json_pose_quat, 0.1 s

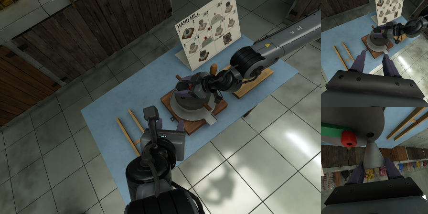R 691 -250 263, 81 0 -59, 0 100 0, 57. L 637 -27 442, 19 -65 -73, -96 -27 0, 50. Base. Camera 539 77 867, 31 -31 -90, -90 -39 -18
{"right": {"position": [0.691, -0.250, 0.263], "rotation": [0.452, 0.001, 0.892, -0.002], "gripper": 0.057}, "left": {"position": [0.637, -0.027, 0.442], "rotation": [0.218, 0.743, -0.561, 0.293], "gripper": 0.050}, "base": [0.000, 0.000, 0.000]}

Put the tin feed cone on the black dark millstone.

{"right": {"position": [0.691, -0.248, 0.257], "rotation": [0.453, 0.001, 0.892, -0.001], "gripper": 0.051}}
